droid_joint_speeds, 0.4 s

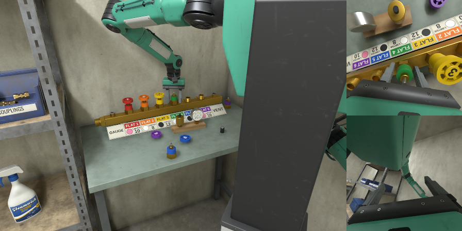R joints -39 1 -19 121 116 -88 50, 158 25 331, -13 79 60, 90 -16 41, 110. L joints 64 78 -103 93 81 -53 41, 447 568 107, 0 0 -100, -38 92 0, 52. Torso joints 881. Base. Camera -581 -16 609, 77 45 -45, 49 -87 -2

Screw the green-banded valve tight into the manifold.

[0.00, 0.00, 0.00, 0.00, 0.00, 0.00, 0.00, 0.00, -0.12, 0.00, 0.15, 0.00, -0.02, -0.03, 2.01, 0.53, 0.000, 0.000, 0.000, 0.000]
